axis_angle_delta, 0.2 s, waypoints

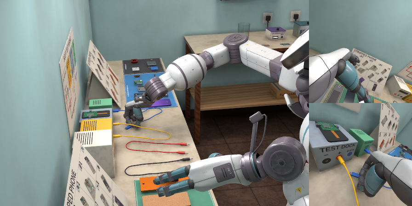R 846 -398 -1, 12 13 -98, 72 -69 0, 0, tips 24 48 133, 28 68 136, 9 55 93. L 529 411 322, 52 -63 -57, -77 -64 0, 119, tips 21 14 152, 30 -130 154, 6 -130 154. Base. Camera 466 1207 891, 15 -89 -42, -99 -15 -3

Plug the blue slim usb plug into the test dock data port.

right position: 0.0 0.0 -0.1; thumb: 0.0 0.4 -0.2; index: 0.1 -0.5 -0.3; middle: 0.0 0.0 -0.3
left position: 0.0 0.0 0.0
base: 0.0 0.0 0.0
